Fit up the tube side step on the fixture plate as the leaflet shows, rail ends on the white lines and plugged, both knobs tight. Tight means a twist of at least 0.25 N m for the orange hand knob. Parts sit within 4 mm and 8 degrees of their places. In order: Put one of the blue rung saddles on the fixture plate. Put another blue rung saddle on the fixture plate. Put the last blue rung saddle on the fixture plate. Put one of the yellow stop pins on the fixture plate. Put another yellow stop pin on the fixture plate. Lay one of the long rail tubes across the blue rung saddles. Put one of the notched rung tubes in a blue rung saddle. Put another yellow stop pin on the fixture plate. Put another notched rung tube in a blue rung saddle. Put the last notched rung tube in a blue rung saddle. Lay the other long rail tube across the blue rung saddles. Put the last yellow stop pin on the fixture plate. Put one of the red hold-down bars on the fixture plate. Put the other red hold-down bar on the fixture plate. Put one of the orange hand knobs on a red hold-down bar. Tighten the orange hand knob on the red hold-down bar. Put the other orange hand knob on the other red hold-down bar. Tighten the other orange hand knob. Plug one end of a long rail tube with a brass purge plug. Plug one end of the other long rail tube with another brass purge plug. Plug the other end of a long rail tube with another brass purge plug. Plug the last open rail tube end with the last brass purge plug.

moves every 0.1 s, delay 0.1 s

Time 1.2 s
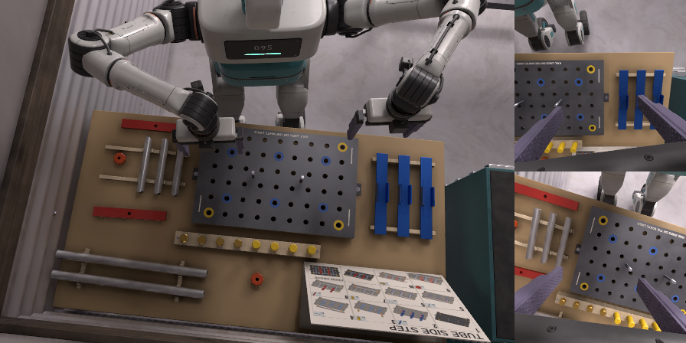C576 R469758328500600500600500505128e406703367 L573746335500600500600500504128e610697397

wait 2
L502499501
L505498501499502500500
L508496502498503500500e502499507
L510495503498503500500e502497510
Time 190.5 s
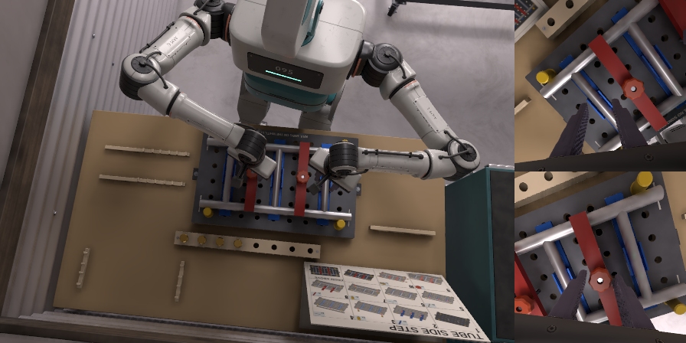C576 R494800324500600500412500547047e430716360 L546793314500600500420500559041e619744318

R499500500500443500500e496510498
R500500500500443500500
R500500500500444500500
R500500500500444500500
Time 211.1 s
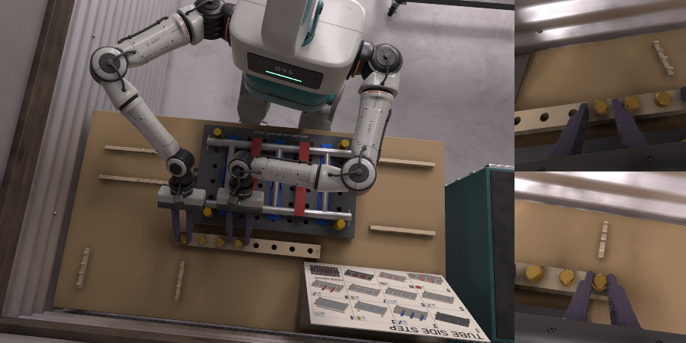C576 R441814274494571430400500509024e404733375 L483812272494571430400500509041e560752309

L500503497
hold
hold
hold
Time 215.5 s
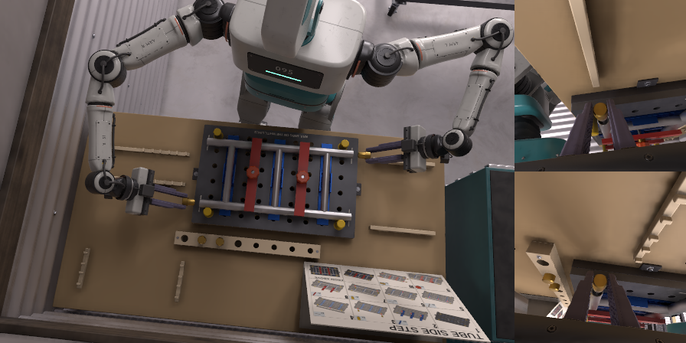C576 R441811303570571493510500600024e398747381 L584811340430571507491500400025e654748405

R514499498 L485500501
R517500498 L484500502
R515500499 L486499502
R514499499 L486499502
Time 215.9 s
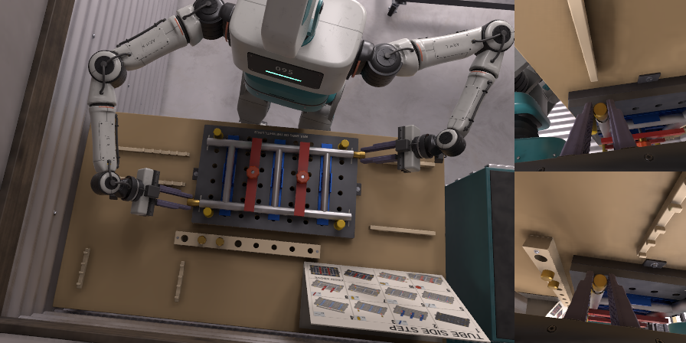C576 R447811302570571493510500600024e398747380 L578811340430571507491500400025e655748403

R513499499 L487499501
R508500499 L492500501
R502500500
hold
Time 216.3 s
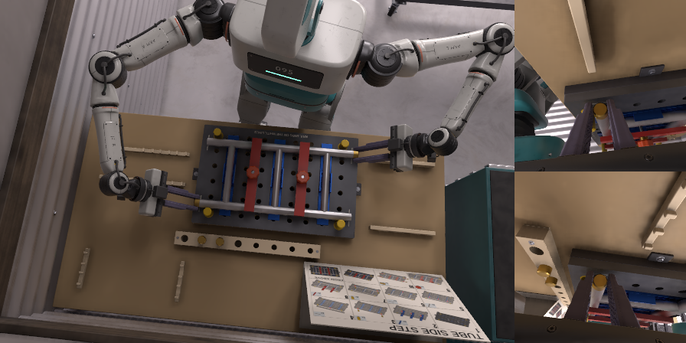C576 R451811302570571493510500600024e399747380 L574811340430571506491500400025e655747401

hold
R502500500500500499512 L498500501500500501512
hold
hold
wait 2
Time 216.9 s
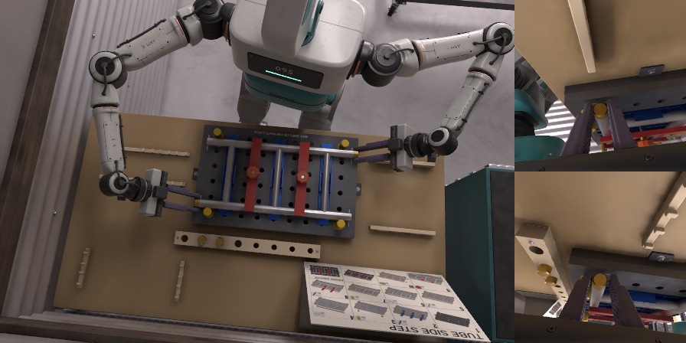C576 R451811302570571493510500600036e399747380 L574811340430571506491500400037e655748401

hold
R495496501500499500500 L504496499
R488489502500498501500 L510489498
R484486505499491504500 L512480497500502498500e500505502
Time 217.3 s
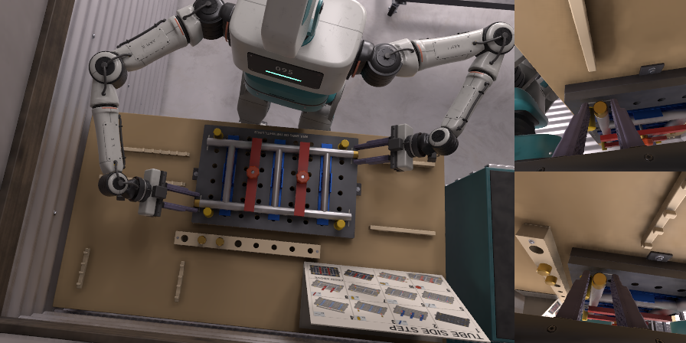C576 R450810302570571494508500600036e399747380 L575810340430571506491500400037e655748402

R484488509499480510500 L508472494500505496500e503504490
R484490512498469515503 L497473487499508492500
R481491514496461518500 L483479480498512488500
R478491514494457519504 L473488476497515486500
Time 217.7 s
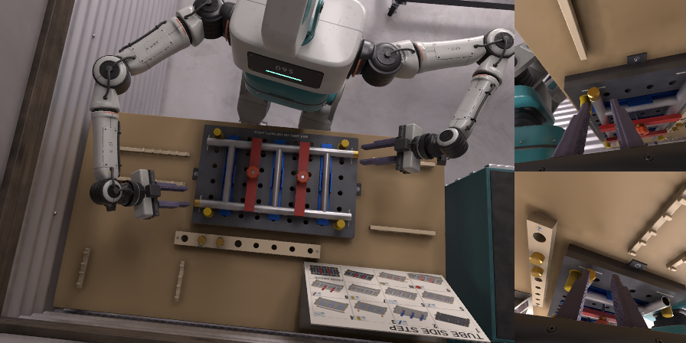C576 R441804307552584517466502594036e406740371 L574798335440579513479500402037e657748388

R478489513491456518500e515475491 L468495473496516485500
R478488512487456516500 L465500473494517484500
R478488511484456514500 L463502472492518484500
R479489508483457510500 L462502471491518485503
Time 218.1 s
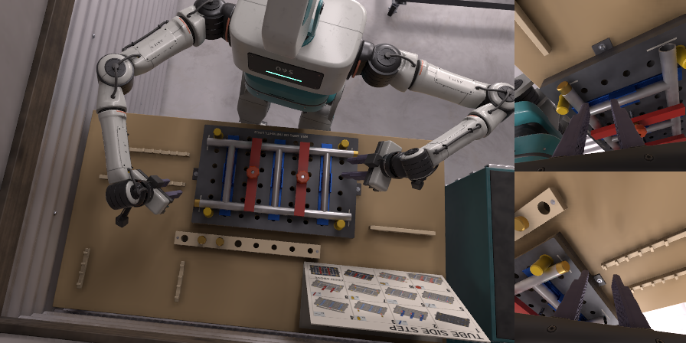C576 R432799312515596522415501553040e408730371 L560797323465592518455501411037e648748348

R482489506482458507500 L460502470490519485500
R485489506484463505500 L458502470488519485504e435489435
R488489507488473502500 L456502471486520485500
R492492505493484500500 L453502471484521485500
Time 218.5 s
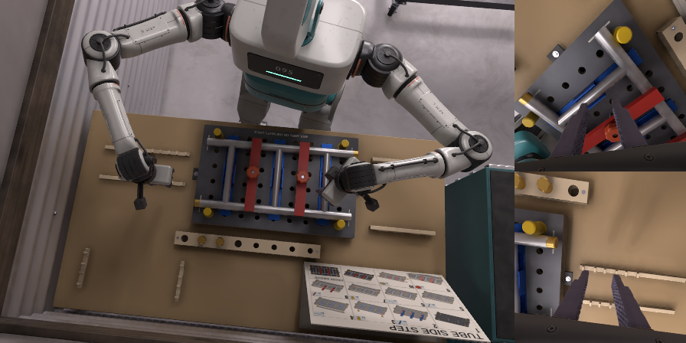C576 R425794315499600502400499502040e399727385 L542798310491599509431500427041e620744319

R496497502 L449502471483522486500
R499500501500499500500 L446501471482522487500
L444500472480523489500e427483488
L441499474479524491500
